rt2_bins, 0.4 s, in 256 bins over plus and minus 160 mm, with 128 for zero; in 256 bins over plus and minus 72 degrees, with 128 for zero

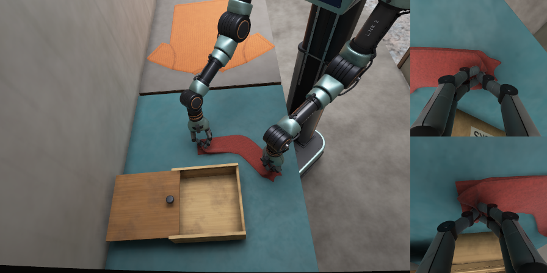R 564 -88 38, 14 28 -95, -80 60 6, 0, tips 0 -7 147, 12 6 148, -12 5 148. L 443 192 35, 0 0 -100, 9 100 0, 0, tips 0 5 147, 12 -7 148, -12 -6 148. Base. Camera 837 424 1013, -26 -47 -85, -74 65 -13

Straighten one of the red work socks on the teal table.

0 134 124 129 128 128 128 207 128 107 130 128 147 129 128 149 129 129 135 129 128 128 128 209 128 150 130 128 109 130 128 110 129 128 128 128
